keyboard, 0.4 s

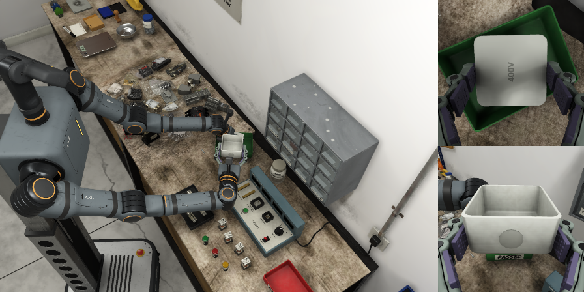R 42 1228 947, 11 2 99, 99 1 -11, 81. L 52 1458 1175, 32 87 36, 89 -15 -43, 84. Camera 1524, 0 79 61, 100 1 0

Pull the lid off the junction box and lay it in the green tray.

R> x15 L> d1 f29 x13
